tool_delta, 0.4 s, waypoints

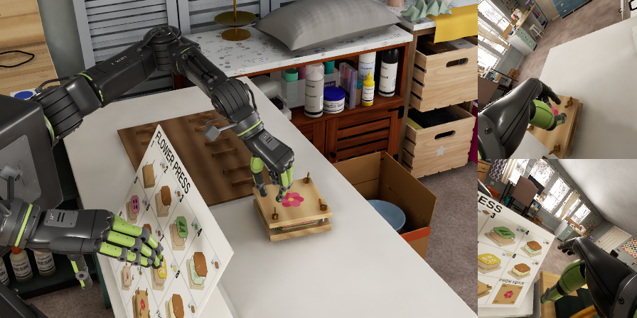R -192 604 666, 42 91 3, 90 -42 7, 96, tips 15 -12 123, 21 106 124, 4 107 125, -13 107 122, -28 105 102. L 42 770 1063, 0 100 0, -85 0 52, 11, tips 16 -28 125, 16 -65 126, 7 -44 74, -10 -40 66, -21 -39 59. Base. Camera 870, -2 54 84, 100 4 0

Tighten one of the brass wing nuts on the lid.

R501500499t499500500i500500500m500500500r500500500l499500500 L452553503499500506501t500500500i500500500r500500500l500500501 B500500500
